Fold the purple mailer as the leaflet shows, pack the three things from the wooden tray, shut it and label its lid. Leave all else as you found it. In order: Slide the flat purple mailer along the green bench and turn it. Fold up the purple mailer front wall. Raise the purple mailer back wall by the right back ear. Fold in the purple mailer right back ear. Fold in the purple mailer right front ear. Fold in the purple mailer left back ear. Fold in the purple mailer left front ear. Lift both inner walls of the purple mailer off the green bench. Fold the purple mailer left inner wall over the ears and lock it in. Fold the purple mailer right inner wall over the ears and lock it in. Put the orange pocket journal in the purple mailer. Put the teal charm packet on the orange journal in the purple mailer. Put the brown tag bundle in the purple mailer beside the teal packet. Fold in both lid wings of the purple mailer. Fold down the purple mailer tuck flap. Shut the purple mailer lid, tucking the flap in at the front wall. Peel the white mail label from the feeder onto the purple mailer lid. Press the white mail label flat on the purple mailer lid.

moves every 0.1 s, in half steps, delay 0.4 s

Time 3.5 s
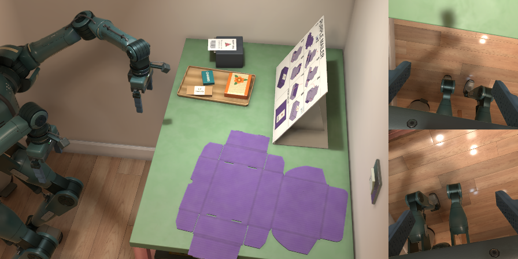C547 R379812506500600499477499403110e326768454 L445820588500600500477500403110e394778642

hold
R500496500 L500496500
R500484500e500484500 L500484500e500484500
R500466500e500466500 L500466500e500466500
R500454500e500456500 L500452500e500456500
R500446500e500454502 L500446500e500454498
R500452500e500456502 L500454500e500456498
R500460500e500460500 L500460500e500458500
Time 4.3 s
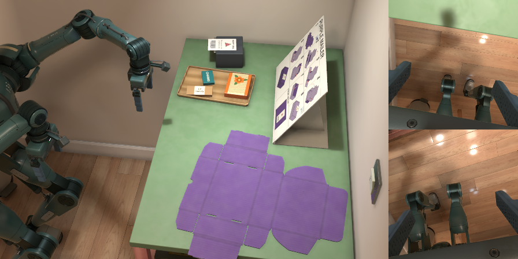C547 R379809506500600499477499403110e326767454 L445817588500600500477500403110e394776642

R500462500e500460500 L500462500e500460500
R500460500e500460500 L500460500e500460500
R500462500e500460500 L500462500e500460500
R500468500e500462498 L500466500e500462502
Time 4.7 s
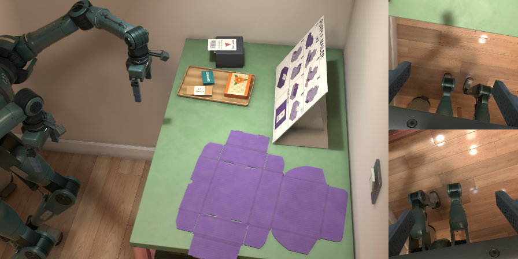C547 R379798506500600499477499403110e326757455 L445806588500600500477500403110e394766642

R500480500e500470498 L500480500e502472504
hold
hold
hold
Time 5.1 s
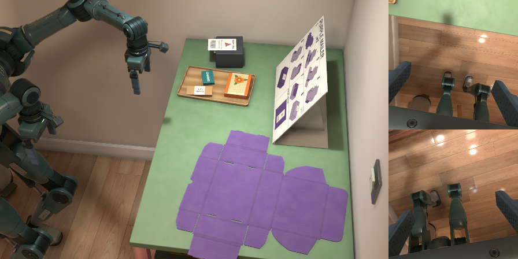C547 R379790506500600499477499403110e326748455 L445797588500600500477500403110e394757642

hold
hold
hold
R500502504502502500500
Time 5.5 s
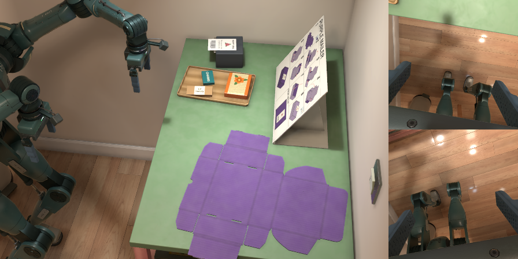C547 R379788506500600499477499403110e326744454 L445796588500600500477500403110e394754642

R503504512506504501500
R504506520512508503500
R507508529518512502500
R508510537523516504500e513522493
R509510543529520507500e517528492
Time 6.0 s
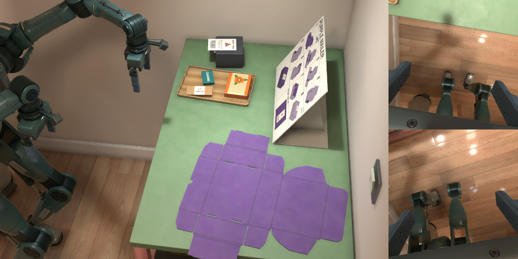C547 R379788506500600500476500403110e326744454 L445796588500600500477500403110e394754642

R512508551533524511500e517528492
R514504559538528514500e517530492
R515498565542534518500e519536492
R519492566547538521500e517542490
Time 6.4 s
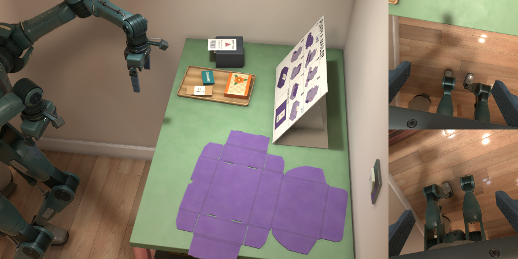C547 R381790512498599512468511406110e328747454 L445796588500600500477500403110e394754642

R523486566551542527500e517546490
R529478563554546534500e517550490
R536470556557550542500e517558490
R543462548560552550500e513560491
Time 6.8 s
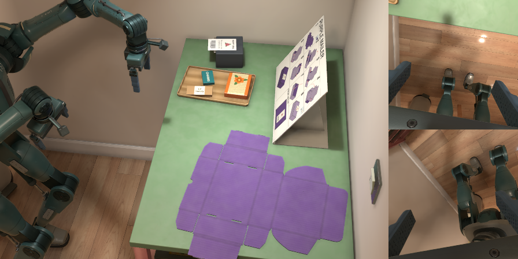C547 R384791525494591540446531422110e332754452 L445796588500600500477500403110e394754642

R554456534563554558500e509562491
R564454519565554565500e505564491
R578456500568554573500e501568492
R594458478573556583500e501570494
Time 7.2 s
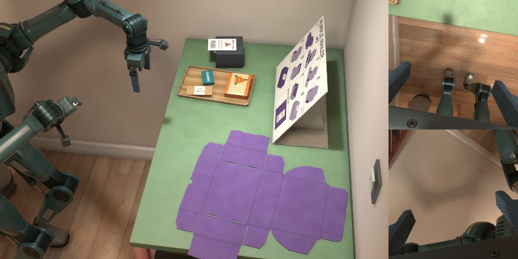C547 R390787539495566575416537461110e336765450 L445796588500600500477500403110e394754642

R611450466578554586500e506550501
R623438467575550580500e515518508
R628438470568548573500e528490515
R629452466562548572500e530474521 Le498496502
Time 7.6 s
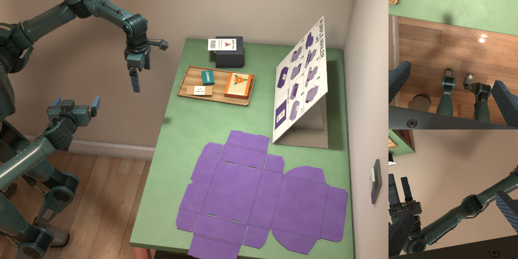C547 R404777544510523597401496511110e338779448 L445796588500600500477500403110e394754642

R626476454560546574500e528470521 Le498498500
R619500445558548576500e529470523
R608524440556550576500e529466525
R592542440554550575500e525462525
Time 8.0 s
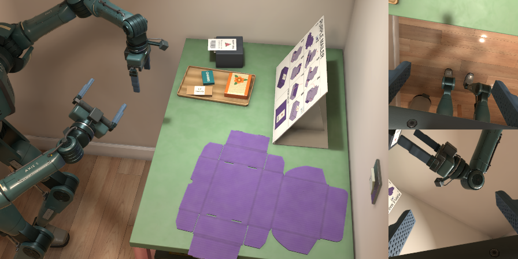C547 R430765537546487588433430524110e341784450 L445796588500600500477500403110e394754642

R574562440550550575500e525462527
R552574442546550575500e523464528
R528580445544552574500e517460526
R509584449542552572500e517462528
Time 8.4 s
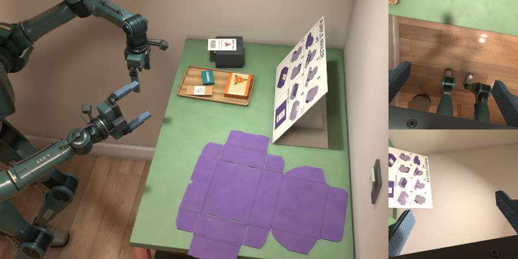C547 R457765525582491557489401499110e347777455 L445796588500600500477500403110e394753642

R495582450539554568500e517470528
R487580451539558562500
R485574451538560554500
R481572458538560550500
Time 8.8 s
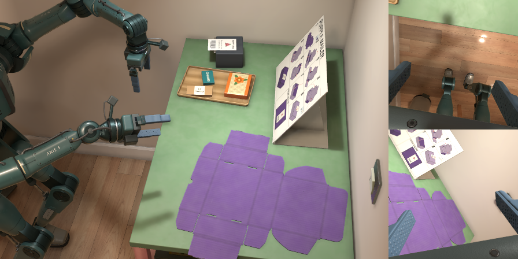C547 R468781512593527524535416458110e351769461 L445796588500600500477500403110e394753642

R474568467535558547500e525520527 L500500500
R465564478531556545500e525526527
R460558486529552543500
R457550495525546542500
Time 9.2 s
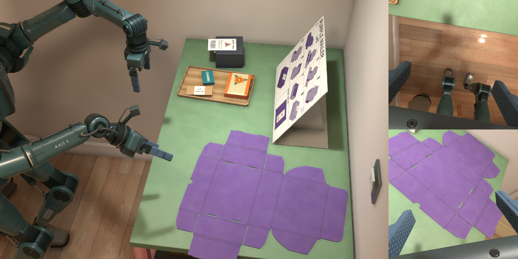C547 R466798500577564500538454420110e356766467 L445796588500600500477500403110e394753642

R456542501520542538500
R458534502518538534500
R462522504515534529500
R468510505511530525500e512512521
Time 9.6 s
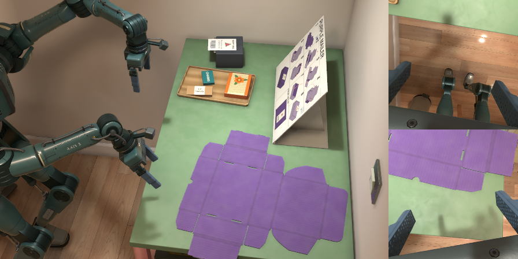C547 R459812495549587491509485401110e362770473 L445796588500600500477500403110e394754642

R478498504506524519500
R487494505505518513500
R490490503503514508500
R494492501501510506500
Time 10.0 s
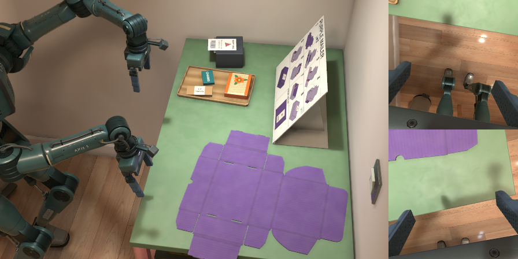C547 R450819495522597493480498402110e365772478 L445796588500600500477500403110e394753642

R498494500
R500498500
R500500500500500500500
hold
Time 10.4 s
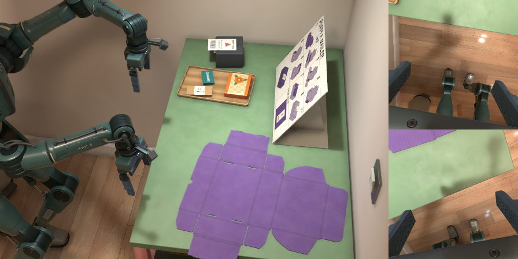C547 R446818496511599495466499406110e367773482 L445796588500600500477500403110e394754642

hold
L497502494500506500500
L495506487500514500496
L489510477500522498500
L485514469502530498496
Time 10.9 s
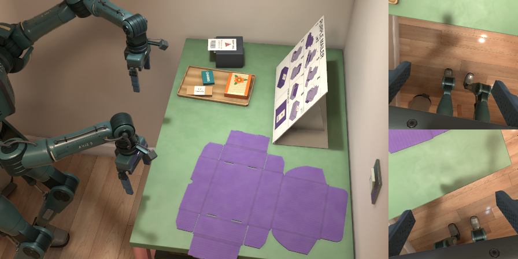C547 R445817496509599495463498407110e367773483 L445796588500600500477500403110e394754642

L482516464502534498500
L484516463500536500497
L484514465500536500500
L484514465500534498496
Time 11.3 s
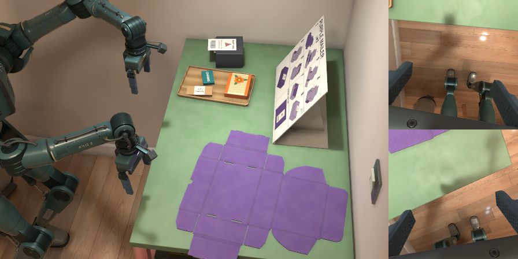C547 R445817496509599495463498407110e367773483 L443797585501600500467500406106e394754641

L484516463500534498500
L484516463502534498497
L484514465502534498500e504500479
L484514463500534498497e502500482
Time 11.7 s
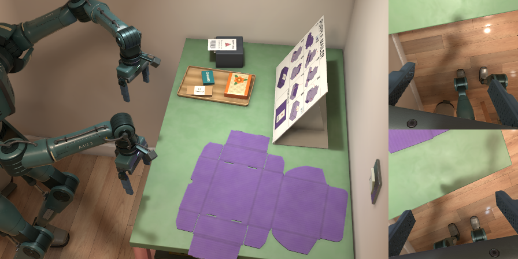C547 R445817496509599495463498407110e367773483 L440800577502600501443502418100e396756638

R498500500 L484516463500534500500e504504477
L484516465500536500497
L484514465500534498500
L482514464500534498497
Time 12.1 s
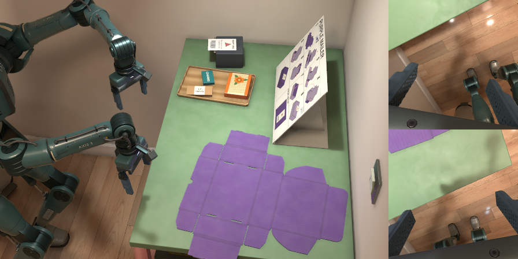C547 R445817496509599495464498407110e367773483 L436804569504600501424503435093e397757634

L484514463502534498500
R500500500500500500497 L484516463502534498497
L484516465500534498500
L484514465500536498497
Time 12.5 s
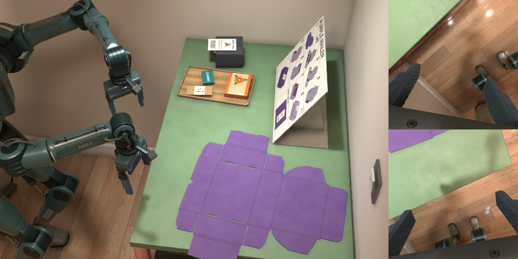C547 R445817496509599495464498407110e367772483 L433807562505600500409504458087e398758629

L484514465500536498500
L484516463500534500497e499504472
L484516463502534500500
L484514463502534498496
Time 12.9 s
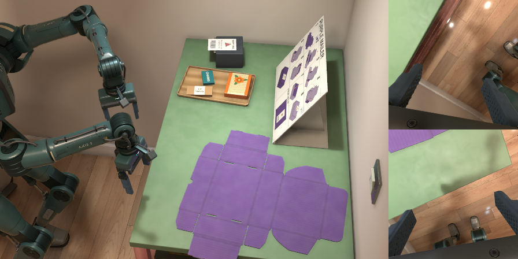C547 R445817496509599495463498407107e367772483 L429811553506600500402506483081e398760624

L484514463500534498500
L484514467500532498500
L487512475500526498500
L492508483500516500500
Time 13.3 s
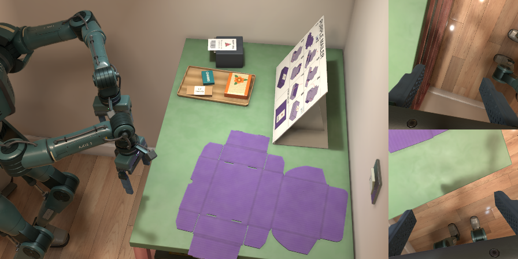C547 R445817496509599495463498407107e367773483 L426814546506600499401506510075e398762618

L497504492500508500500
L500500498
hold
hold
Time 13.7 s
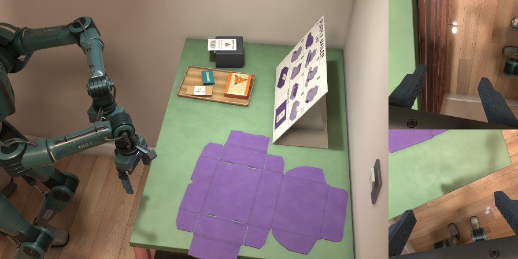C547 R445817496509599495463498407107e367773483 L422817539507600498406508533071e398764613

L500500500
B506499501
B518498503
B530497505
B541496506
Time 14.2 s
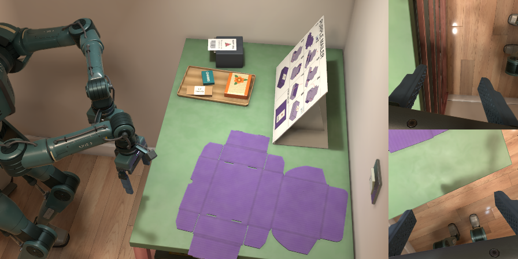C547 R445817496509599495464498407107e367773483 L422817537507600497407508537071e398765612

B550495507
B557494508
B562494509
B564494510
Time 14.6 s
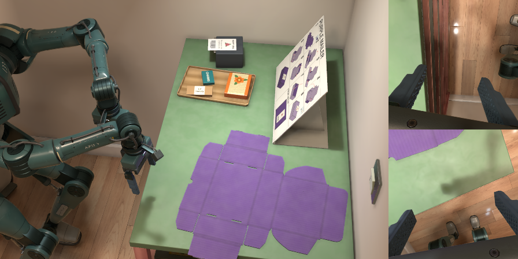C547 R452817495509599495464498407107e375773481 L429817536508600497407508536071e405765610

B562494510
B558494509
B553494508
B546495507
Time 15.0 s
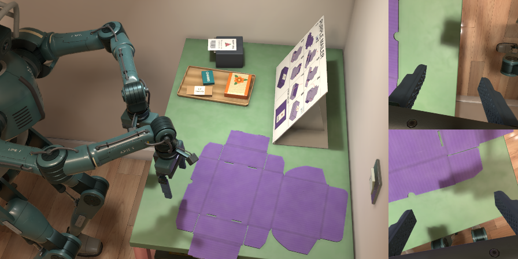C547 R477817491509599495467498406107e400773475 L453817531508600498406508534071e427765605

B536496506
B524498504
B512499502
hold
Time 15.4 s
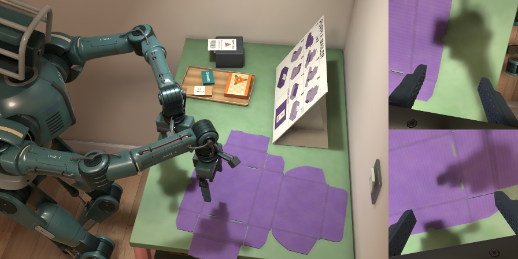C547 R505818487509599495469498405107e428773469 L479817527507600498405508531071e451765600

hold
hold
hold
hold
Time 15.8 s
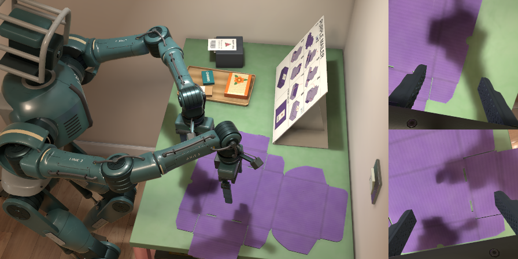C547 R517818486509599495470498404107e440773467 L491818525507600498405508530071e461765598

hold
R500502500 L498502500500500500497
R502518500 L488508505500500498500
R504538498 L475516513498500496494
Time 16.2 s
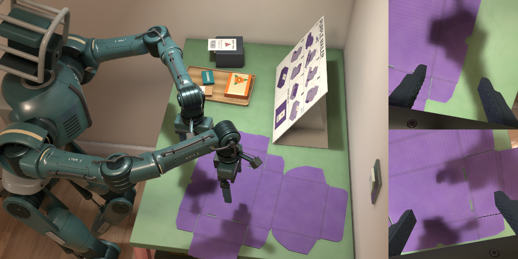C547 R516817486510599495470498404107e440773467 L490817525507600498405508530071e461765598

R506564495 L456528521497500492500
R507586493 L438538527497500490495
R509596491 L431544530497500488500
R509592493 L429544530497500488496e498498540
R506576495 L429544530497500490500e497496532
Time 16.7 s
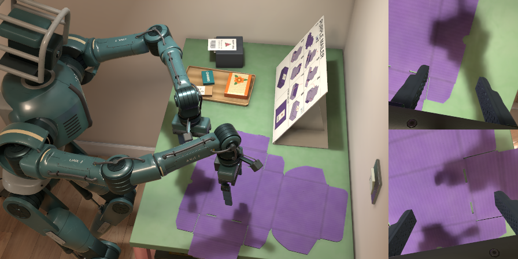C547 R517822486510599495471498404107e440775466 L488819527509600497405510530065e462765601

R504556498 L429544532497500490496e499500526
R502538498 L429544532497500490500
R502524500 L429544532497500490495
R502516500 L431542530495500490500
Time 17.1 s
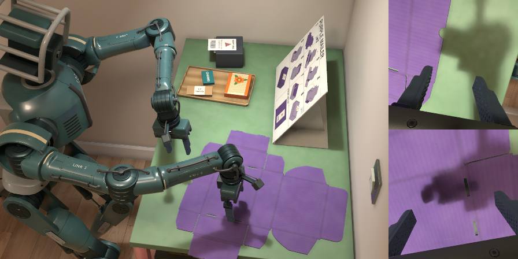C547 R519841484509599495471498404107e441785467 L473828533518598495406519529055e462765611

R500510500 L435540529497500490500
R500510500 L450532521497500492500
L467522514497500494500
L483512508
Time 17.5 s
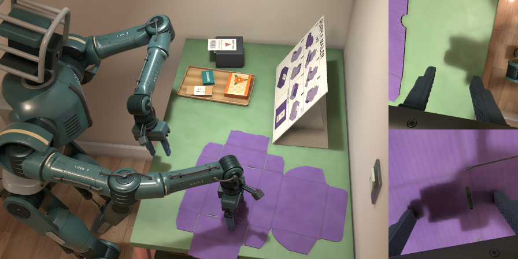C547 R519851484509599495471498404107e441790468 L458838540526596492408527529046e462766615

hold
hold
hold
hold
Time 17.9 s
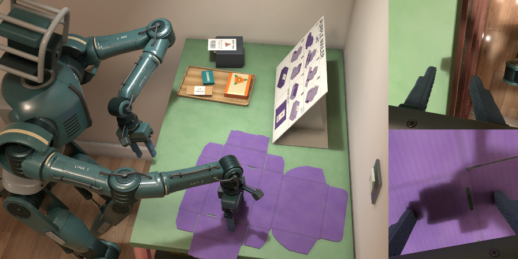C547 R519851484510599495471498404107e441790469 L447845545533594489410534528046e463769614

R492510503
R483510508
R467508516e488496463
R456508523 Le498490496
R450508523
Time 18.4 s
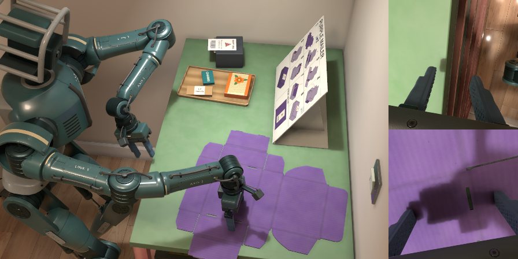C547 R519851484510599495471498404107e441790469 L446846545533594489410534528046e463770613

R448508524
R450508523502502502500
R450508523
R448508524
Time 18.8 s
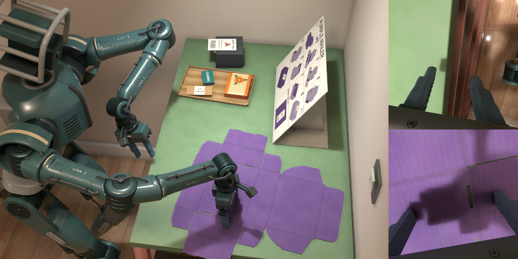C547 R514851487510599494471497404107e439789462 L446846545533594489410534528046e462769613

R448508524
R450508523
R450508523e488496481
R448508524
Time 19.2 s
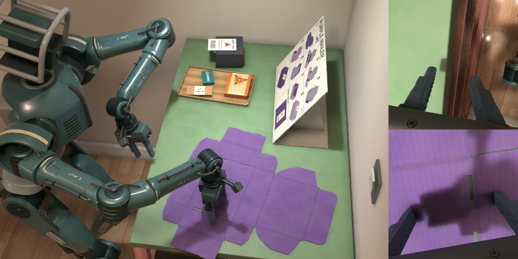C547 R504851491511599494471498404107e435788454 L446846545533594489410534528046e462768613

R448508524
R448508524
R448508524
R450508523
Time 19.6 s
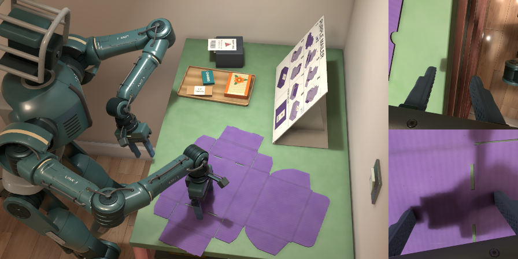C547 R494851496511599494471498404107e432787449 L446846545533594489410534528046e462768613

R450508523
R448508524
R448508524502502504500
R448508522
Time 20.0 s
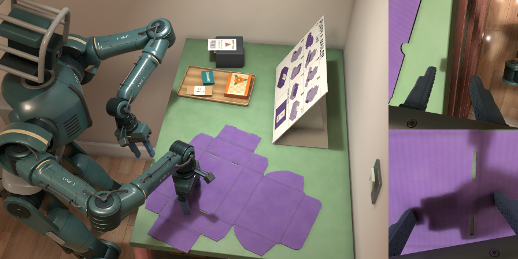C547 R484851501511599494471498404107e430787446 L446846545533594489410534528046e462768613

R448508522e495500494
R448508524e498496496
R452508521
R462508516
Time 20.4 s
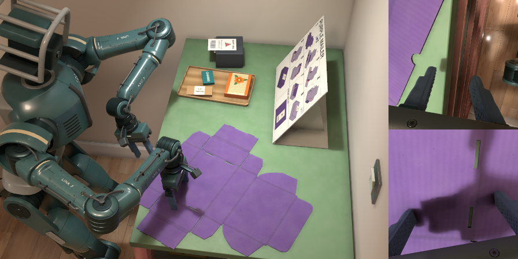C547 R474851505511599495471498404107e428788445 L446846545533594489410534528046e462768613

R471508511
R483508508
hold
hold
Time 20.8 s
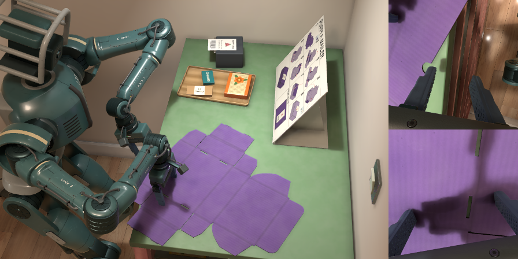C547 R464851510511599495471498404107e428787444 L446846545533594489410534528046e462769613

R496498500 L500500502500504500500
R496486500 L500500504500510500500
R504478498500502500500 L501500510500518500500
R512478495500506500500 L501500514500524500500
